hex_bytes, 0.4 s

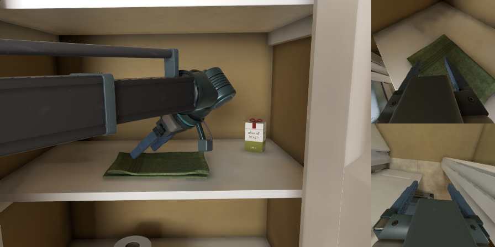R 362 281 -299, 0 100 0, 0 0 -100, 80. L -98 193 701, -65 63 42, 55 0 84, 62. Camera 1065, 0 18 98, 100 1 0

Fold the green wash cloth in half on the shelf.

80080080080080080000085F6A686258180BA0A558
